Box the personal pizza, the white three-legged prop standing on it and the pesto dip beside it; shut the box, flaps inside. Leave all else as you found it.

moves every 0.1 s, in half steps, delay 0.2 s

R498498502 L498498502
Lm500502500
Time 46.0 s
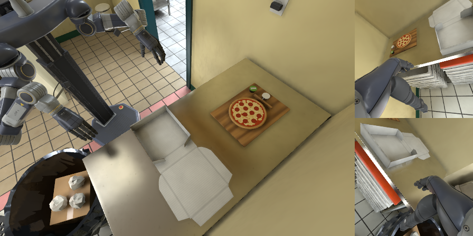C560 R385663336500600500585500447096t515488623i521606624m504606625r487607622l472604602e300653325 L460642426499600499415500553096t515512623i521394624m504394625r487393622l472396602e435632507

Li498500500m500519499r500511501l500502501
Li496500500m500544485r500542494l502524507
Li495500500m501555462r502563467l506554496
Lm502540457r503550448l507560468
Li498500500m502516470l505537455
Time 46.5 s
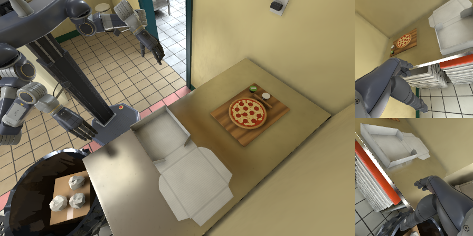C560 R385663336500600500585500447096t515488623i521606624m504606625r487607622l472604602e301653325 L460642426499600500415500553085t515512623i518395624m504429617r487424620l473412608e435632507

Ll501510465
Lm500501494l500500486
Lm500500495r500499495l500499494
Rm500498500
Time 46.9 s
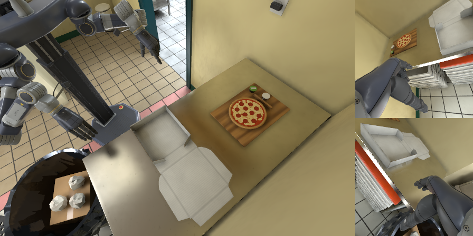C560 R385663336500600500585500447096t515488623i521606624m504606625r487607622l472604602e301653325 L460642426499600500415500553072t515512623i515395624m506456578r490461571l479462564e435632507

Ri498500500m500481499r500489501l500498501
Ri496500500m500456485r500458494l502476507
Ri495500500m502445462r502437467l506446496
Rm502460457r503450448l507440468
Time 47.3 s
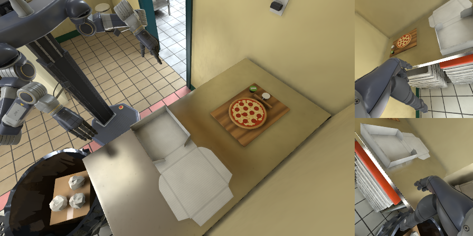C560 R385663336500600500585500447096t515488623i520606624m504593625r487599622l472602603e301653325 L460642426499600500415500553072t515512623i515394624m506456574r490460566l479461560e435632507

Ri498500500m502483470l505463455
Rl501490465
Rm500499494l500500486
Rt500501500i500499500m500500495r500501495l500501494 Lt500499500i500501500
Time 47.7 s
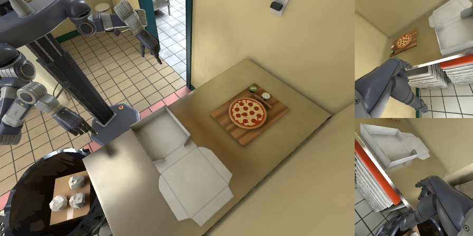C560 R385663336500600500585500447071t515488623i516605624m506543580r490539572l479538570e301653325 L460642426499600500415500553072t515512623i515394624m506456574r490460566l479461560e435632507

R517502521498494498500t500509501i500491501 L506506499504502501500t500491502i500509502
R543504554499486492500t500514501i500488501 L517516495510506502500t500487501i500512501
R562506574500482490500t500514499i500485495 L526522492512510500500t500486499i500515496
R568506577498482489500t500512493i500486489e565500499 L530522491512510500500t500489495i500512492
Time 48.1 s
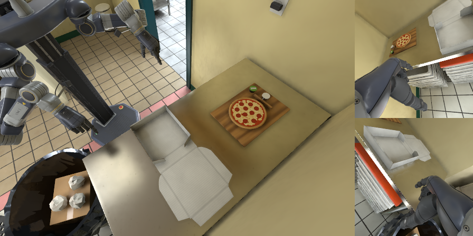C560 R386663338501600500586499449066t515491624i515602625m506543574r490540567l479539560e302654325 L460643426499600501416499554068t515509624i515398625m506456574r490460566l479461560e435632507

R566506578498482489500t500512486i500493492e565498501 L528522491514508500500t500489489i500508491
R562506578498480489500t500503494i500496492e564502507 L526522492514508500500t500495493i500504492
R562506578498480487500t500503494i500497495e565504513 L524522492512510502500t500497494i500504493
R564506576500482488500t500503497i500497498e564502515 L526522492512510502500t500498497i500501500
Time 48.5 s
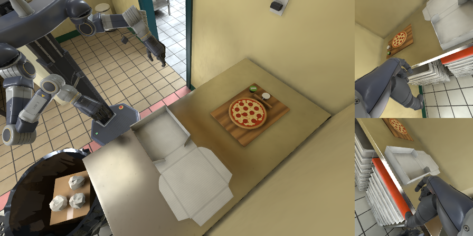C560 R401665354508600499592492461038t515510617i516583616m506543574r490540566l479539560e316654326 L467648424498599511420492559041t515492619i515416618m506456574r490460566l479461560e437631503

R564506576500482490500t500508496i500495500m500500498r500500498l500500498e564502517 L526522490514510500500t500493497i500505500m500500499r500500498l500500499
R564506576498480487500t500502499i500499499m500501500r500500499l501500500e563502523 L526522490514508500500t500498496i500501498m500501500r499500500l501500500
R564506576498480487500t500503500i500496498m500500498r500501498l500500499e559502524 L526520490512508500500t500497500i500504498r500500499
R562506576498480487500t500505500i501495498m500500497r500500497l501500497e558500528 L526520492512510500500t500493500i501508498m500500497r500499498l500500498
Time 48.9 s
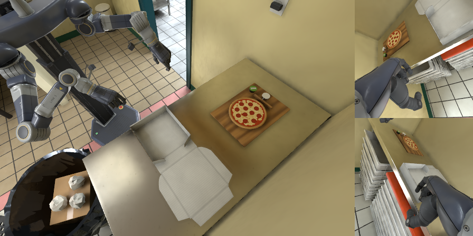C560 R416666372516599500596484475031t515515611i516579612m506543574r490540566l478539559e331654329 L473653423498598522425484564034t516487613i515420614m506456574r490460566l479461559e438630498

R562506576498482487500t500497498i500503499m500500501r500500501l500500501e556500530 L524522492514510500500t500502499i500498500m500500501r500500501l500500501
R562506576500482488500e555500534 L524522490514508500500t500500499i500500499m500499500r500500501l500500499
R564506574500480490500t500495499i499505500l500500502e553498536 L526522490512508500500t500505498i499494499m500500502l500500501
R564506574498480489500e552496537 L526522490512510500500
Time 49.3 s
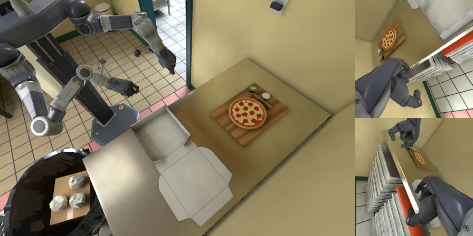C560 R433668391525597502596475492028t515517610i516577610m506544573r490540564l479539558e345654335 L480659421499594533430475567028t515483611i516424611m506457573r490460565l479461559e439628492

R564504574498482487500e550496541 L524522490514510500500
R562506574500482488500e545498542 L524522490514510500500
R563506572500480488500e543496544 L526520490512510500500
R565506572498480487500e545490546 L524522492512508500500
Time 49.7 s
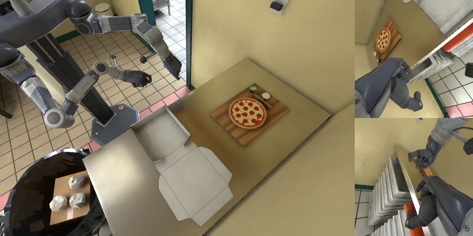C560 R448669408532595505595468506033t515513609i515580610m506544574r490540566l479539559e357652344 L487665419501590543435467569033t516486610i515420610m506457574r490460566l478461559e440627485

R565504572498482487500e544488550 L524522492514508500500
R562504574500482488500e541488554 L524522490514510500500
R546502553500486490500 L517514493510508500500
R519500520
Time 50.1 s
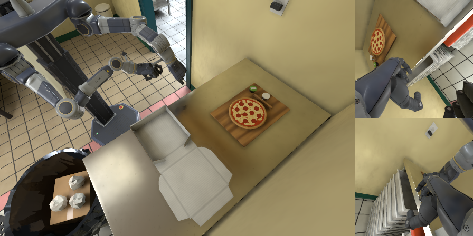C560 R463671425538592509590461521033t515513609i515580610m506544574r490540566l479539559e367650355 L493670417503585552441459570033t516486610i515420610m506457574r490460566l478461559e440626477

hold
hold
L496498499
hold
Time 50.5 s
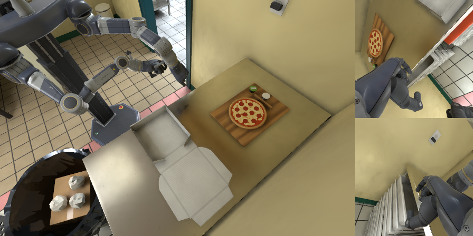C560 R468672430540591511587458525033t515513609i515580610m506544574r490540566l479539559e371649360 L495671417504584555443457570033t516486610i515420610m506457574r490460566l478461559e439626473

hold
L496498499
L494498499
hold
R496496499
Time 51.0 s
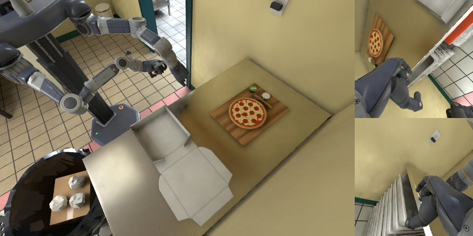C560 R468672430541591511587458524033t515513609i515580610m506544574r490540566l479539559e371649360 L495671417504584555442457570033t516486610i515420610m506457574r490460566l478461559e439626473

hold
R496498499
B503504497
B507510493
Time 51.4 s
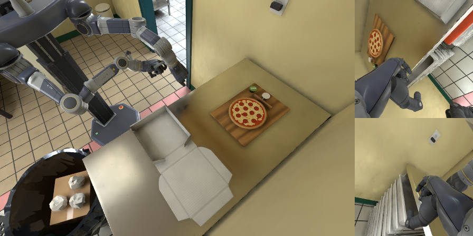C560 R468671430541591511587458524033t515513609i515580610m506544574r490540566l479539559e371649360 L495671417504584555442457570033t516486610i515420610m506457574r490460566l478461559e439626473

B512516489
B517522485
B522529480
B526534476
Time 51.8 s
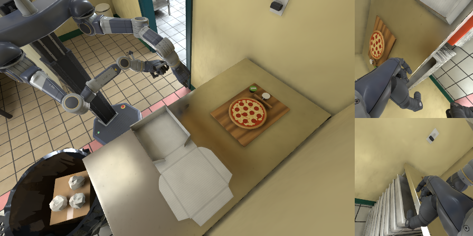C560 R472671428541591510588458522033t515513609i515580610m506544574r490540566l479539559e374649361 L499671414506584555444457571033t516486610i515420610m506457574r490460566l478461559e444626472

B529538473
B533542470
B536546467
B538550465
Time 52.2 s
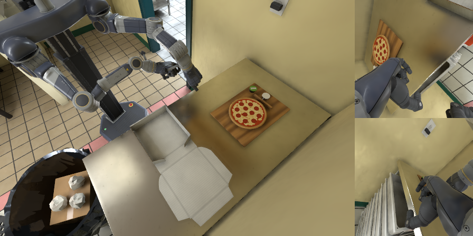C560 R490671424542591507589458515033t515513609i515580610m506544574r490540566l479539559e385649364 L515671407510584554450457575033t516486610i515420610m506457574r490460566l478461559e463626470

B540552463
B542553462
B543554461
B542554461
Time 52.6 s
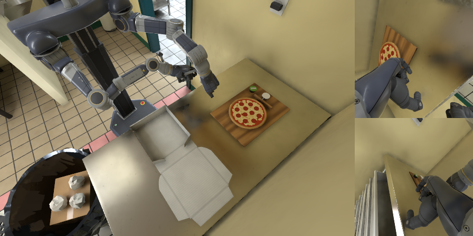C560 R513671414542591502591458505033t515513609i515580610m506544574r490540566l479539559e401649366 L537671395516584552459457580033t516486610i515420610m506457574r490460566l478461559e491626463

B542554462
B541553463
B539551464
B537548466
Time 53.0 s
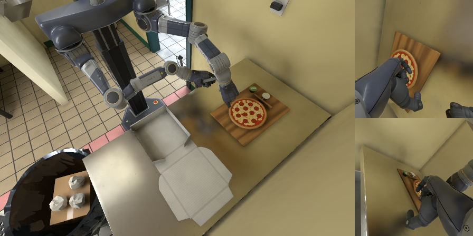C560 R537671401542591497591458494033t515513609i515580610m506544574r490540566l479539559e420649367 L558671379522584550469457585033t516486610i515420610m506457574r490460566l478461559e521626452

B535544468
B532540471
B528536474
B523531478
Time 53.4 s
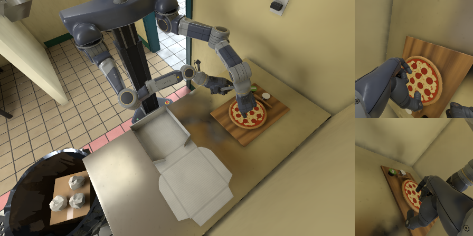C560 R556672387541591493590458485033t515513609i515580610m506544574r490540566l479539559e437649365 L575671364527584548478457588033t516486610i515420610m506457574r490460566l478461559e546626440

B519526482
L495496503 B515520486
B510513491
B505507495
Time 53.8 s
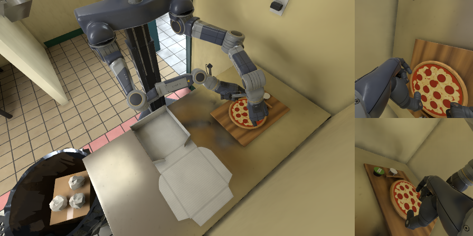C560 R566672379541591490588458480033t515513609i515580610m506544574r490540566l479539559e447649363 L583671354530584546483457589033t516486610i515420610m506457574r490460566l478461559e562626430

hold
hold
hold
hold
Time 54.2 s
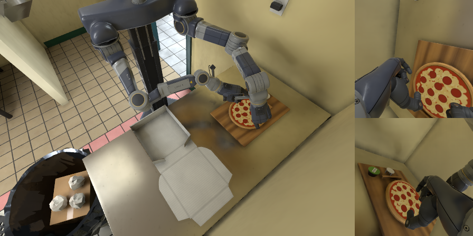C560 R568671376541591490588458478033t515513609i515580610m506544574r490540566l479539559e450649362 L586671350531584545484457589033t516486610i515420610m506457574r490460566l478461559e566626427

hold
hold
hold
hold
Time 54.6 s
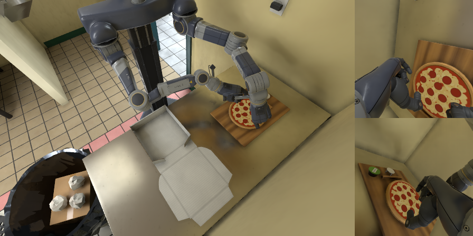C560 R569672376541591490588458478033t515513609i515580610m506544574r490540566l479539559e450649363 L586671351531584545484457589033t516486610i515420610m506457574r490460566l478461559e565626427

R495518493 L495518493
R493540484 L493538484
R493548483 L493546483
R494544487 L492544486
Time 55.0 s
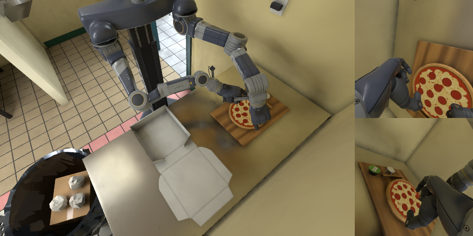C560 R568674375541591489588458478033t515513609i515580610m506544574r490540566l479539559e450650363 L585674349531584545484457589033t516486610i515420610m506457574r490460566l478461559e565627426

R497542495 L495540495
R496540501 L496538501
R497530504e497512506 L498530502
R498520502e500504502 L498520502
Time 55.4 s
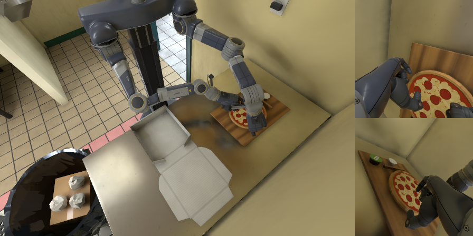C560 R568683372541591490588458478033t515513609i515580610m506544574r490540566l479539559e447655364 L585683347531583546484457589033t516486610i515420610m506457574r490460566l478461559e562632424

R498510500 L498510502
L498502502
hold
hold
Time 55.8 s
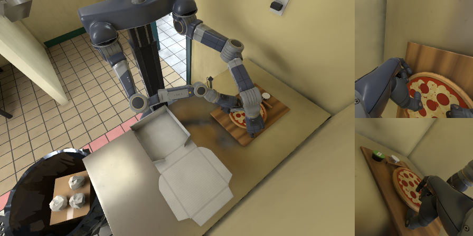C560 R568688372541591490588458478033t515514609i515580610m506544574r490540566l479539559e447657365 L585689347531584546484457589033t516486610i515420610m506457574r490460566l478461559e562634424

hold
hold
L498496502
Rt499499500
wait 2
R504498499 L499494508
R513496498 L502492514
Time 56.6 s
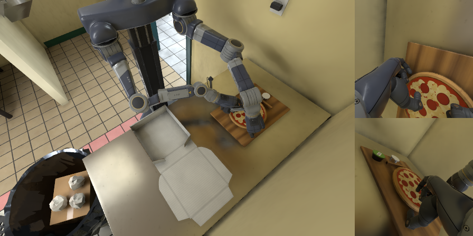C560 R568688372541591490588458478033t515514609i515580610m506544574r490540566l479539559e447657365 L585688347531584545484457589033t516486610i515420610m506457574r490460566l478461559e562634424

R519496505500500498500 L511494518
R524496514 L519498521
R525496519 L524498524
R525496519t501500500 L524498524e513494517
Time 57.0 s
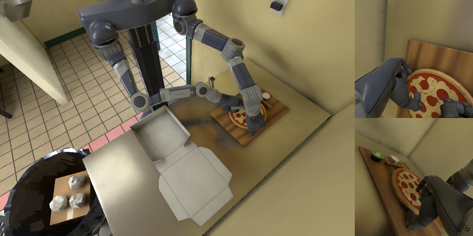C560 R570688372540591490588458478034t515513609i515580610m506544574r490540566l479539559e450656366 L585687349531584545484457589033t516486610i515420610m506457574r490460566l478461559e564634426

R521498518 L521500520
R516498515 L518498515
R502498511 L508498503
R490498508 L503498492i500501501
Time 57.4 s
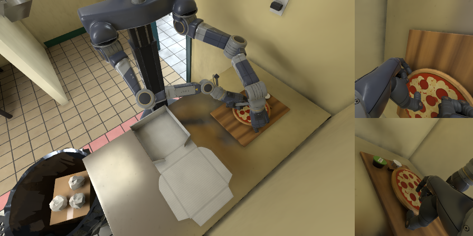C560 R576688376541591490588458478034t515512609i515580610m506544574r490540566l479539559e455655369 L591687353531584545484457589034t516486610i515419610m506457574r490460566l478461559e567634431

R495498519500504500500t500501500 L514496492
R507498532500506500500 L529496499
R517498544500506500500 L541498507
R523498543500508500500e534492528 L547498512i500500499
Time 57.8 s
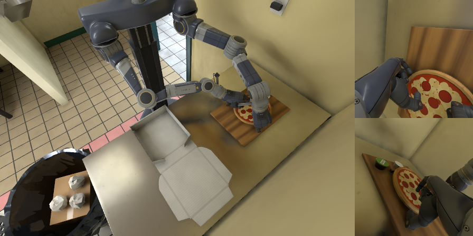C560 R577688379541591489588458477034t516513609i515580610m506544574r490540566l479539559e456656371 L595687353531584546484457589033t516486610i515420611m506457574r490460566l478461559e566634430

R528500537500508500500 L544498518
R529500531498506500500 L537498523
R530500527498506498500 L534500526
R530498524500506498500 L530500526
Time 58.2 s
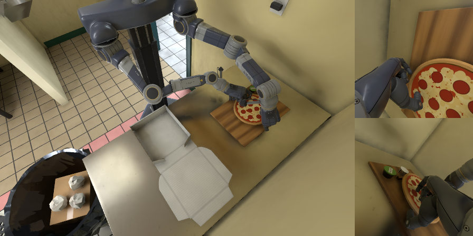C560 R581688387540591488587458473033t516513609i515580610m506544574r490540566l479539559e463655377 L604687355531584546484457589033t516486610i515420611m506457574r490460566l478461559e567633430

R518498515500504500500 L518500515
L503498505
hold
hold
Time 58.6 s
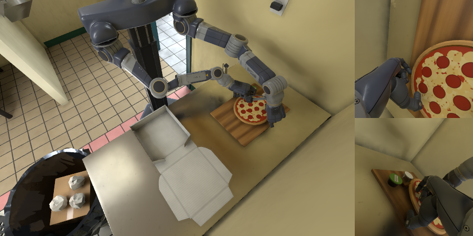C560 R588688392540591486585458469033t515513609i515580610m506544574r490540566l479539559e470653384 L611688360531584545484457589033t516486610i515420610m506457574r490460566l478461559e568633433

hold
hold
R497500504
hold
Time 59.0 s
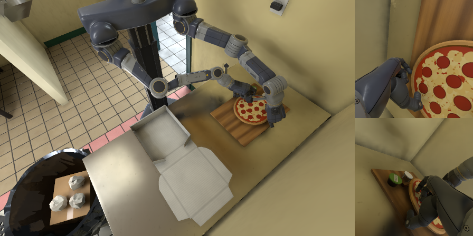C560 R588688392540591485585458469033t515514609i515580610m506544574r490540566l479539559e470653384 L612688360531584545484457589033t516486610i515420610m506457574r490460566l478461559e568633433

R497498504
hold
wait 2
R497500495t500499500 L491500507
R497500491 L484500511
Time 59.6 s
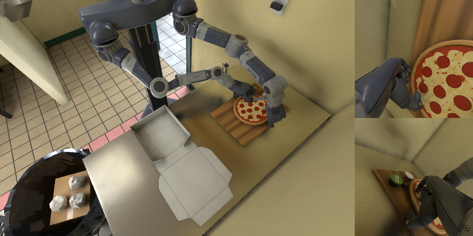C560 R589688393539591485585458469033t515514609i515580610m506544574r490540566l479539559e470653384 L612688360531584545484457589033t516486610i515420610m506457574r490460566l478461559e568633433

R500498490 L486498512
R502498490 L490498512
R504498490 L490498512
R504498490 L490498510
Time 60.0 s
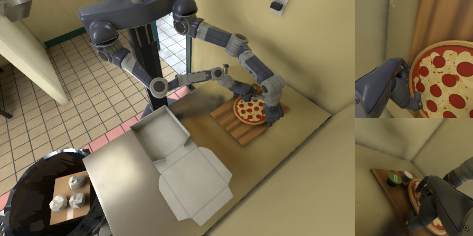C560 R589688391539591485585458469034t516513609i515580610m506544574r490540566l479539559e470653384 L610688361531584545484458589033t516486610i515419610m506457574r490460566l478461559e570634435

R501498492t499501500 L492500509
Li500502500
Rt499502500
Rt498502500
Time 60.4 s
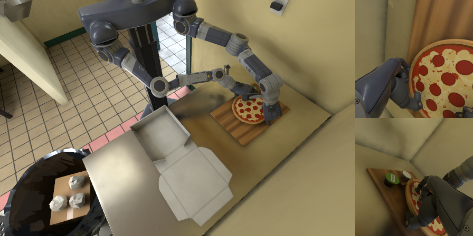C560 R590688390539591485585458469034t516512609i515580610m506544574r490540566l479539559e471652385 L609688363531584545484458589034t516486610i515418610m506457574r490460566l478461559e571635438

Li501503500
R501498496 L495496505
R501498494 L493496507
Li501504500
R499498496i500500501 Li501505500
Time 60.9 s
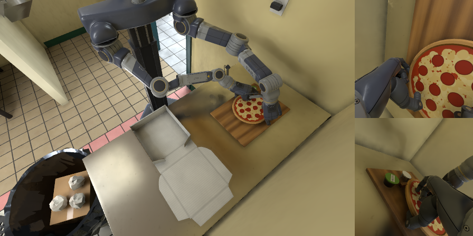C560 R590688389540591485585458469034t516513610i515580610m506544574r490540566l479539559e471652385 L608688363531584545484458589034t516486610i515418611m506457574r490460566l478461559e571635438

Rt498502500 Li501506500
hold
L495498503i501506499
R499488496t497502499e502484498 L495488503e500484498
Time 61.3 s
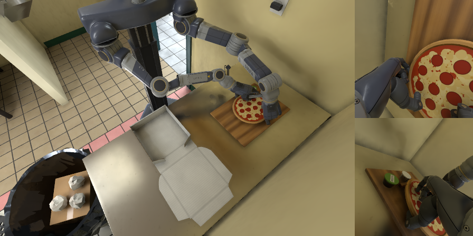C560 R591688389540591485585458468034t516513610i515580611m506544574r490540566l479539559e471652385 L608688364531584545484458589034t516486610i515418611m506457574r490460566l478461559e571635438

R498472498t498502499i500500499e502468498 L495472503e500468498
R496456497e502458498 L495456503e498460498
R496448497e500456498 L495448503i501506499e499458496
R496452497e502458500 L495452503e499460496
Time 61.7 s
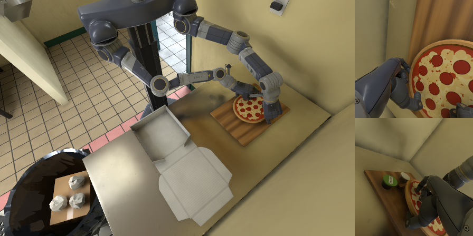C560 R591685389540591485585458468034t515513609i515580611m506544574r490540566l479539559e471649385 L608685364531584545484457589034t516486610i515419611m506457574r490460566l478461559e572632439

R496456497t499502499e502458500 L495458503e499462496
R496462499e502460502 L496464501e497464495
R498476500t500501499e501468504 L496476501e497472495
R498492500i500500501
